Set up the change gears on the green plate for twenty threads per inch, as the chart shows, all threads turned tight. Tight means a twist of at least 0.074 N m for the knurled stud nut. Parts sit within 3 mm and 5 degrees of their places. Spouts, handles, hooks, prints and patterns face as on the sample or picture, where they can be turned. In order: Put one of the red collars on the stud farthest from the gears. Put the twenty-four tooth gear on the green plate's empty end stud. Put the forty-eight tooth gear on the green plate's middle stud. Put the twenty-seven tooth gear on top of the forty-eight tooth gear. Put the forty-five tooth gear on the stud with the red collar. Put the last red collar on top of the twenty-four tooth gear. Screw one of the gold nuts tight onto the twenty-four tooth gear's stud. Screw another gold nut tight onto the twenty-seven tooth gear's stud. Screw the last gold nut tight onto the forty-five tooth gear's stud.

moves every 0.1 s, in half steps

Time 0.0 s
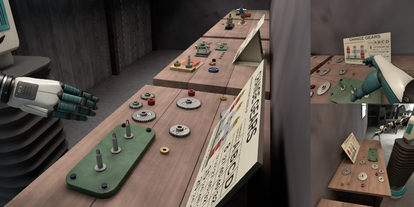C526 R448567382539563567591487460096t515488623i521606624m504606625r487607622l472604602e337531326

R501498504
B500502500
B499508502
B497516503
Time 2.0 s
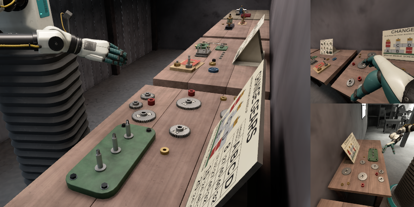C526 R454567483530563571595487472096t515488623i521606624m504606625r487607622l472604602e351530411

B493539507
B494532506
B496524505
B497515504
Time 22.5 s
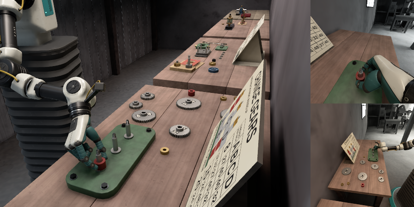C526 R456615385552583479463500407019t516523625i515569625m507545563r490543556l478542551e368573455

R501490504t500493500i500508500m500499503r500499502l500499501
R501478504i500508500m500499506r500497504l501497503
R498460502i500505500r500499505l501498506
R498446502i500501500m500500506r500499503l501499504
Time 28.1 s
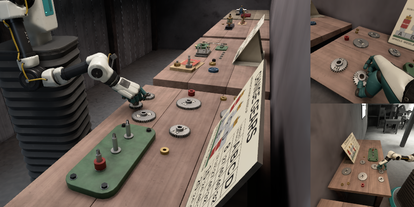C526 R473620494513590542596500471024t516519606i516574607m506543574r490540567l478539560e366591497

R500510502
R500522502
R500528502
R500524502
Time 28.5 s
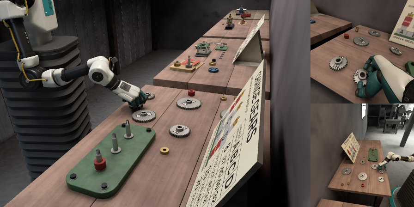C526 R473624494513590542596500471024t516519606i516574607m506543574r490540567l478539560e366591498

R500514502
hold
Rt501500500
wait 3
Rt499500500
R500498502i500500501
hold
hold
Rt501504500i501495500
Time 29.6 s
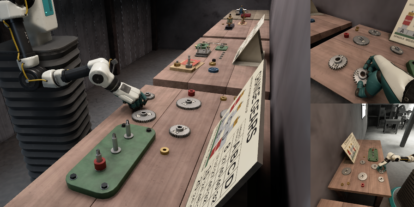C526 R473625494513590542596500471024t516519606i517574608m506543574r490540567l478539560e366591498

hold
Ri500495500
Rt500502500i500495500
R500498502t500503500i500495500
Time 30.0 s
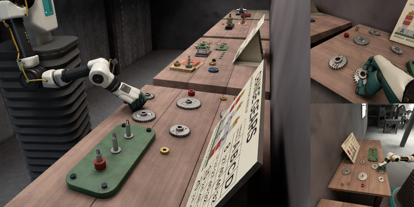C526 R473625494513590542596500471017t517523606i517568608m506543574r490540567l478539560e366591498

Ri501495500
Rt500503500i500501500
Rt500499500i500499500
Rt500507497i501491496m500500498r500500498l501500498
Rt501516494i503483491m500500497r500500497l501500497
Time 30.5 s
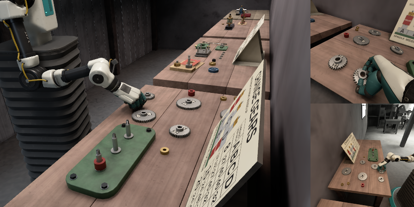C526 R473625494513590542596500471014t517525606i517566608m506543574r490540566l479539560e366591498

Rt502522490i504479487m500500497
Rt501518493i503483491m500500497r500500497l501500497
Rt501514495i503485493m500500497r500500497
Rt500510496i501488495m500500497l501500497
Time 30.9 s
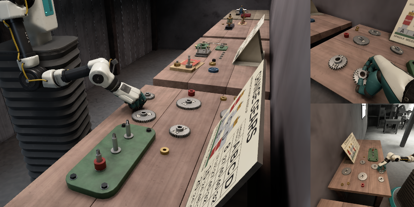C526 R473625494513590542596500471013t518527607i518565608m506543569r490540562l479539556e366591498

R500492500t500510496m500500497r500500497
R500480500m500500497l500500498
R500466484500508500500m500500497r500501497l500500498
R500454461500518498500t501512494i503486493m500500497
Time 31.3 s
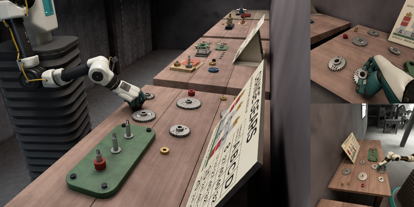C526 R473622492514590542595500468013t518527607i517565608m506543566r490540559l479539553e366591497

R498450435500528500500t500515493i503484491m500500497r500501498l500501498
R497452421500536500500t501517492i504482490m500501498
R497456413500540500500t501519490i504480488r499501498
R497460411498540500500t502521489i504478486m500501499l500501499
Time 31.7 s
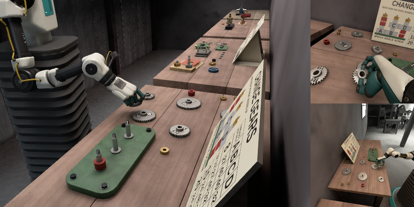C526 R473614476523590538584501446013t517527607i522565609m506544563r490541557l479540552e364590488

R497460411498540500500t503522489r499501499
R499458412498540500500i502477485r500502499
R497460413500540500500l500501500
R499460410500542500500
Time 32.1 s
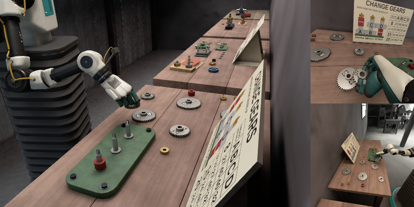C526 R473607458532590530567501426013t519527607i518565609m506545563r490543556l478541551e364586477

R497460413500540500500
R497460413498540500500
R497460413498540500500
R497464413498542500500
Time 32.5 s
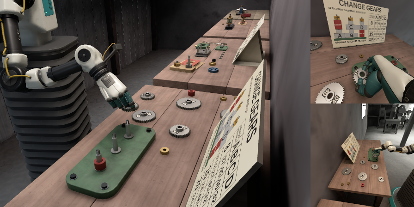C526 R473601442538590521548501412013t519527607i519565609m506545563r490543556l478542551e367582467

R498470416500540500500
R498484425500534500500
R498498443498526500500
R496514464498516500500
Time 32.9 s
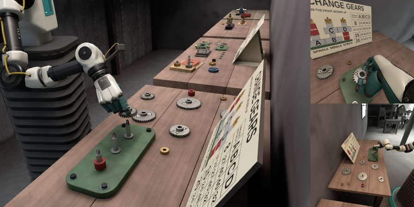C526 R474599426542590511524500403013t519527607i519565609m506545563r490543556l478542551e370578462

R499516486498508500500
hold
hold
hold
hold
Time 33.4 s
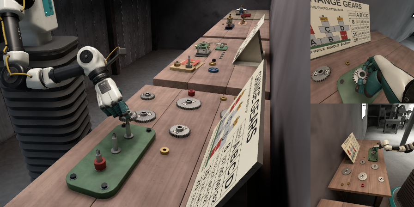C526 R474601424542590510522500403013t519527607i519565609m506545563r490543556l478542551e371578463

hold
hold
hold
R497494503
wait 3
R497502503
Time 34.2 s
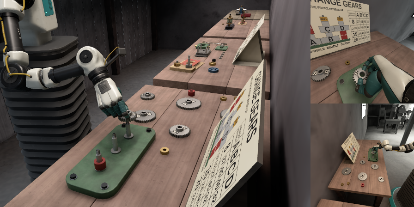C526 R473601424542590510522500403013t519527607i519565609m506545563r490543556l478542551e371578463

R495512503
R495520503
R497522503
R498524502
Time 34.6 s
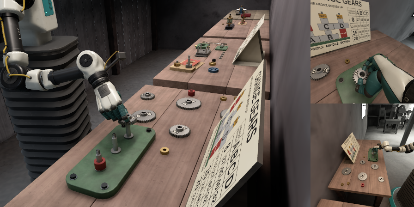C526 R473605424542590510522500403013t519527607i519565609m506545563r490543556l478542551e370579464

R498528502
R498530502
R498532502
R498532502
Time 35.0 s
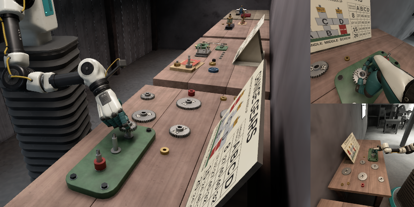C526 R473612424542590510522500403013t519527607i519565609m506545563r490543556l478542551e369581467

R499530504
R499522504
R498516502
hold
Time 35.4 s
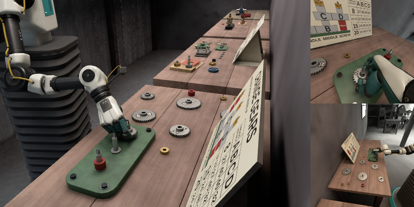C526 R473617424542590510522500403013t519527607i519565609m506545563r490543556l478542551e369582469

R498500502
hold
hold
Rt500512495i501488494
Rt499500500i500499500
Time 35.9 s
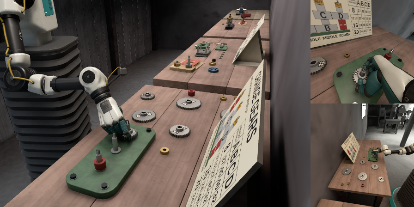C526 R473618424542590510522500403013t519527607i518565609m506545563r490543556l478542551e369582469

Rt500498500i500502500
R499494504t500495500i501504500
R498494502t499491500i499510499m500499503r500499502l500499501
R498494502t498492500i498509498m500499506r500497503l500500503
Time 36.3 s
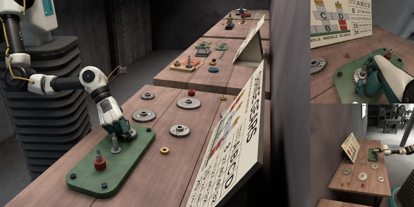C526 R473617425542590510522500403020t518522607i518570609m506544563r490543556l478542551e370582469

R498486502t498497499i498505499r500498506l500499504
R500474502m500500506r500499504l501497504
R500450502t500502499i500499500m500500506r500500503l501498505
R505432503r500500502
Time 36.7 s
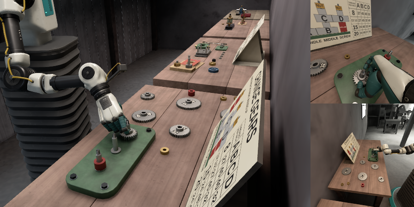C526 R473613425542590510522500402025t516519607i516575608m506543571r490540562l478539556e370581467

R532430505r500500502
R565438508m500500501r500500502l500500502
R587454512r500500502
R585466512500498500500r500500502
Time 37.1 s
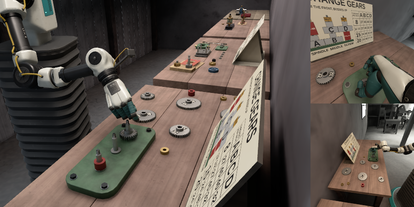C526 R481602425542590510522500403024t517520606i517575608m506543574r490540564l478539559e382579469

R564478511r500500502
R541484507
R519488504
hold
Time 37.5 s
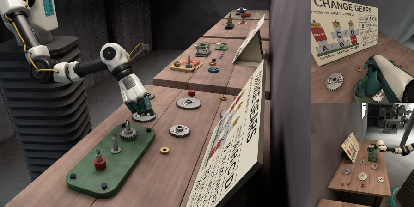C526 R493599427542590510523500403024t517520606i517575608m506543574r490540566l478539560e393576473

hold
hold
hold
B504501502
B511502505
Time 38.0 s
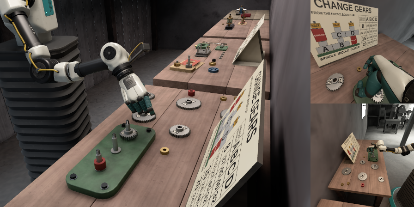C526 R493598427542590510523500403024t517520606i517575608m506543574r490540566l478539560e393576474

B520504508
R507500503500500500500 B528506511
B536508514
B541509516
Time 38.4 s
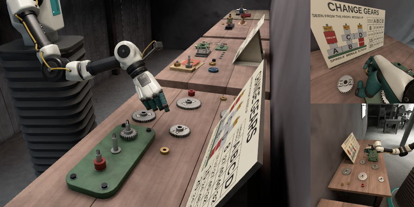C526 R507598433542590512526500403024t517520606i517575608m506543574r490540566l478539560e406576476

B545510518
B547511519
B547511520
B548511520
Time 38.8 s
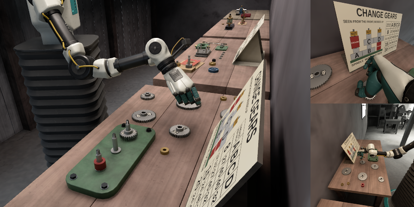C526 R533599444542590514531500405024t517520606i517575608m506543574r490540566l478539560e429576482

B544510518
B541509516
B536508514
B529506512
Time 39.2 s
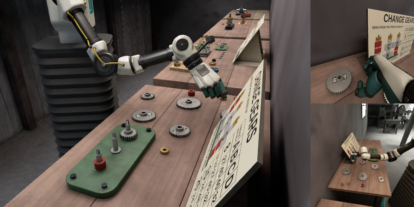C526 R556599456541590516536500407024t517520606i517575608m506543574r490540566l478539560e450576488

B521505509
B513503506
hold
hold
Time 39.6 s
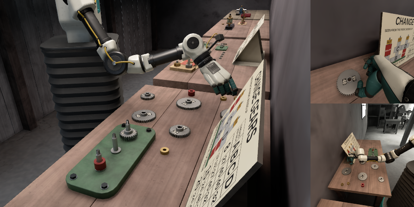C526 R564599461540590516538500407024t517520606i517575608m506543574r490540566l478539560e457576491

hold
hold
hold
R510508506
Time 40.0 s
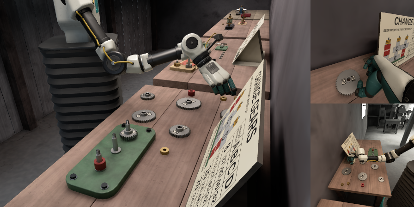C526 R563599460541590517538500407024t517520606i517575608m506543574r490540566l478539560e457576491

R519520510
R534542515
R545558519500498500500
R549570520
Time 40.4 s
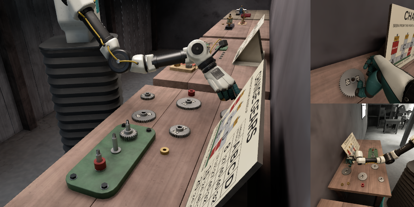C526 R568604462540590517538500407024t517520606i517575608m506543574r490540566l478539560e462575496

R543572517
R527560512
R512542508
R503518503
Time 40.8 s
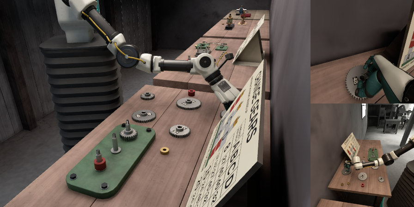C526 R576619465540590517539500408024t517520606i517575608m506543574r490540566l478539560e469571501

hold
hold
hold
hold
R496508501
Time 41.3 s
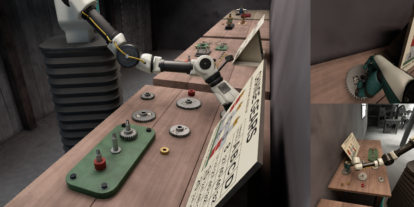C526 R576620465540590517538500408024t517520606i517575608m506543574r490540566l478539560e469571502

R494520499
R494526499
R496522499500500498500
hold
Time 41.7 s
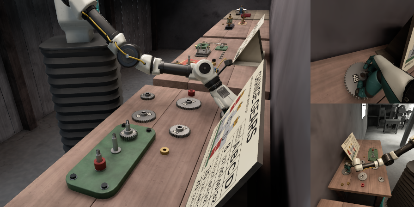C526 R575625464540590517538500408024t517520606i517575608m506543574r490540566l478539560e469571502

R498502502
hold
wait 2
Rt500504500i500495500
hold
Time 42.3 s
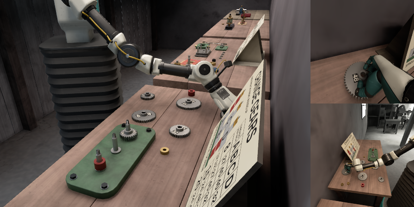C526 R576625464541590517538500408023t517520606i517574607m506543574r490540566l478539560e469571502

Ri500495500
Ri501495500
Rt500503500i501495500
Ri500495500
